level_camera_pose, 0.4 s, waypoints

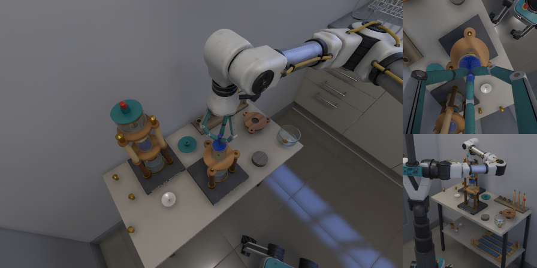R 38 522 339, -1 100 -2, -41 -2 -91, 9, tips 0 -9 198, 10 6 199, -10 6 199. Base. Camera 835, -3 83 56, 100 4 0
R510631335499600498459498409009t500500500i500500500m500500500 B500500500

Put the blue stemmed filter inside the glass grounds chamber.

R510634335499600498459498409000t500509497i487494495m513493495
